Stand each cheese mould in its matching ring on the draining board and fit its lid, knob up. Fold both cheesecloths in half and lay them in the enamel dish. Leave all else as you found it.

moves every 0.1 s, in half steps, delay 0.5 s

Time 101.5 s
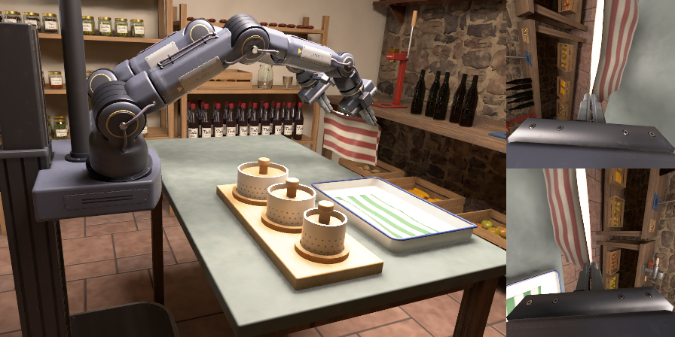C518 R597559552562573529566432532002e493502496 L573559601561574529434568467002e460501582

B499453490
B499446489
B499441488
B499438487
B499438487
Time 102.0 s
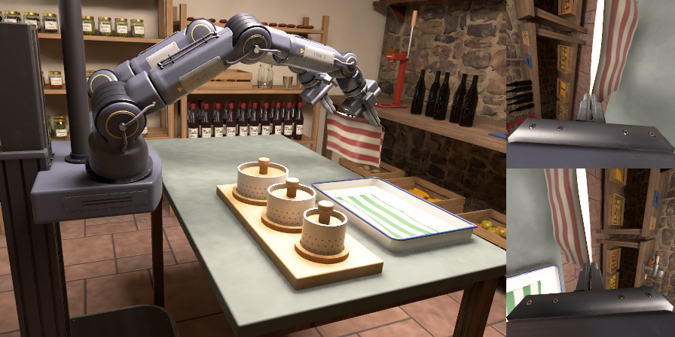C518 R599559545562573528566432531002e495502491 L576559594561574528434568468002e462500577

B499439487
B499444488
B500451489
B500461491
B500473494
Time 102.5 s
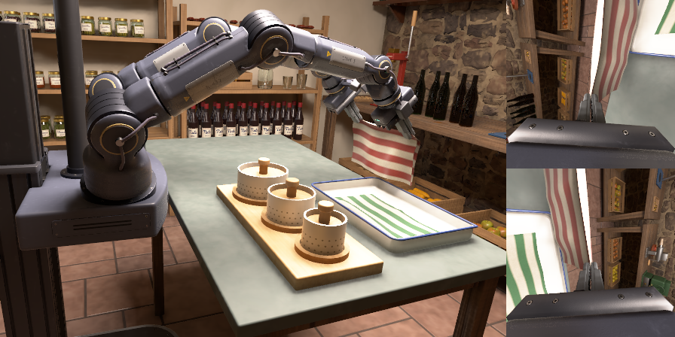C518 R608559510563573526567432528002e502502459 L587559559562574526433568471002e473500546

R494496509 B500485497
hold
hold
hold
hold
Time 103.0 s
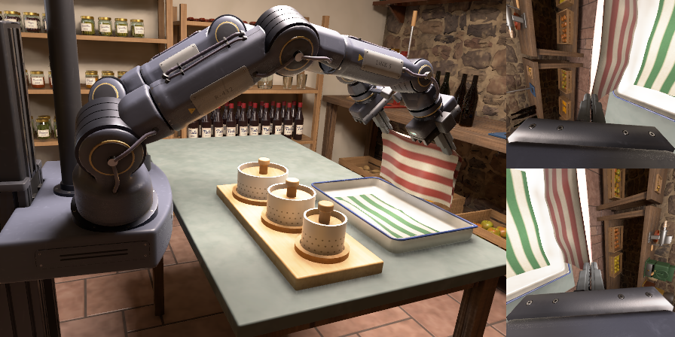C518 R617559471564573524569432525002e508502427 L598559522563574524431568474002e483500515

hold
hold
hold
hold
hold
